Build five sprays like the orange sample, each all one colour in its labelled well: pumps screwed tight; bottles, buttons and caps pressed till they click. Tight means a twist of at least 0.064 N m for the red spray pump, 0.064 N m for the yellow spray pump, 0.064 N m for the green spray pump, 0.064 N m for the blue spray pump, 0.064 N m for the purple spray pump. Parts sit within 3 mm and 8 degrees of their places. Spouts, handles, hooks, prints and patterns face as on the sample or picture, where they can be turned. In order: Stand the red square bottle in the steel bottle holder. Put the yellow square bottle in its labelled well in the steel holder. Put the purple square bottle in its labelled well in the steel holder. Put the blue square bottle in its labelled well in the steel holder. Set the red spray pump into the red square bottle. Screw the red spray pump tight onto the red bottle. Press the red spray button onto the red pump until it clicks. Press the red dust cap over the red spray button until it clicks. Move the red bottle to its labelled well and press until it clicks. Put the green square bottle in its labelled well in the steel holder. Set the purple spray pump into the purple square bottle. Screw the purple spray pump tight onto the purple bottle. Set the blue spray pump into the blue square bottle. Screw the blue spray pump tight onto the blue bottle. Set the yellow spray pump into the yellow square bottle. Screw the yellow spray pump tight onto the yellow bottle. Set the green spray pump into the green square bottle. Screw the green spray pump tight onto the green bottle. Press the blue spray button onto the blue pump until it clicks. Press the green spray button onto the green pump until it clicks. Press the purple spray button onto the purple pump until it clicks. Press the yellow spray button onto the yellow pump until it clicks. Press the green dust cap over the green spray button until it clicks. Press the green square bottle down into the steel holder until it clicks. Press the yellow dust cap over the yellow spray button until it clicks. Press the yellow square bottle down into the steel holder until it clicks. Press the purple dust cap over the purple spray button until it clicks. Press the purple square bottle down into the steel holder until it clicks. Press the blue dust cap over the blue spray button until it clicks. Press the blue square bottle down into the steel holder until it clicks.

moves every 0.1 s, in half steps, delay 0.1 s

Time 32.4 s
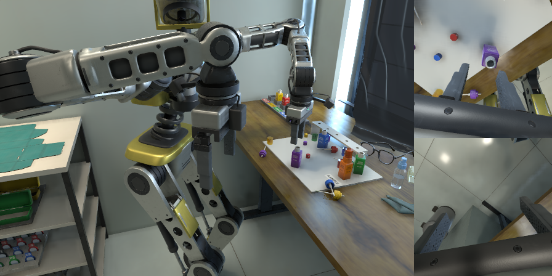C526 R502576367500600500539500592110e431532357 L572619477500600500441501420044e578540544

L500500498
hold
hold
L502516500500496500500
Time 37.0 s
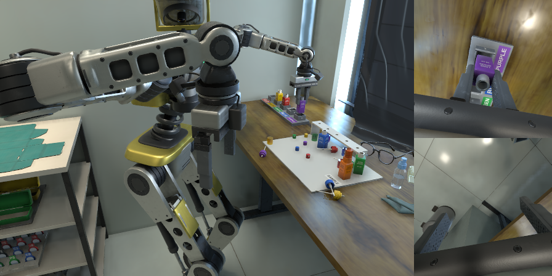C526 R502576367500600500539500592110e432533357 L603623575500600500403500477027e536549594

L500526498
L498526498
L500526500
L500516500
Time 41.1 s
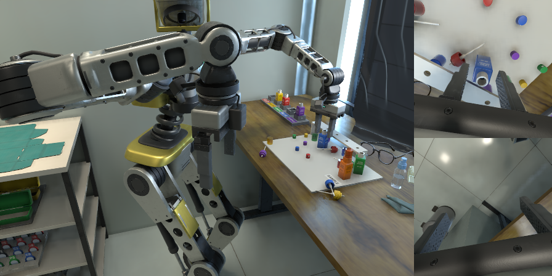C526 R502576367500600500539500592110e432534357 L605629505500600500444500583044e570547563

L500516500
hold
hold
L500500500500500500460
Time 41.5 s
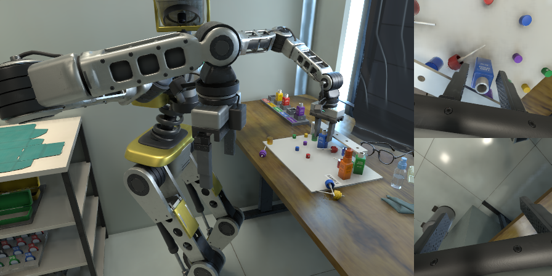C526 R502576367500600500539500592110e432534357 L605632505500600500444500583044e571549563

L500500500500500500460
L500500500500500500461
hold
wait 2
L500480500
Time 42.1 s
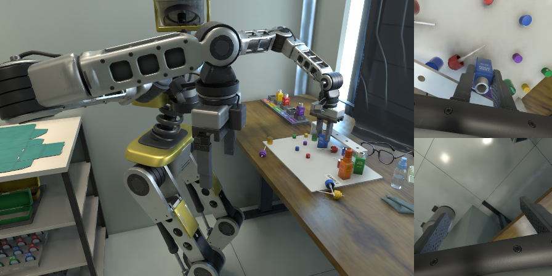C526 R502576367500600500539500592110e432534357 L605632505500600500444500583027e571549563

L500458500
L500444502
L498440508500498500500
L499438516500494500500
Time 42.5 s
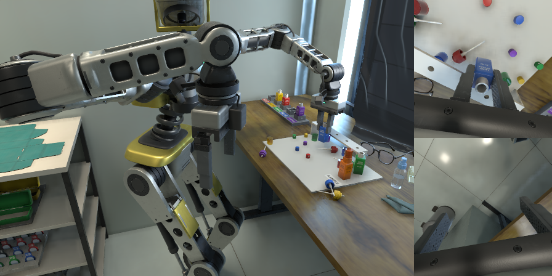C526 R502576367500600500539500592110e432534357 L605622506500600499444501583027e570546565

L499438526500490500500
L498436548500480500500e471478539
L496438574502470500500
L493458598500460500500
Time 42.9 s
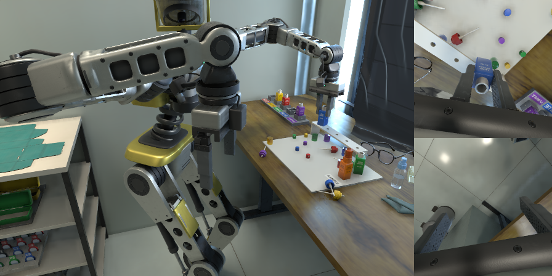C526 R502575367500600500539500592110e432533357 L604608514501600500434501575027e565542571

L492480614500454502500
L494494620500452502500
L494500620502450500500
L494502622502450500500
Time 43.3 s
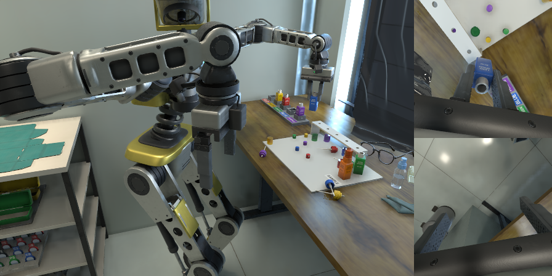C526 R502576367500600500539500592110e431533357 L603604539500600499412500548027e551544585

L494502622500452500500
L494504622500452500500
L494506620502452500500
L494514618502452500500e456518515
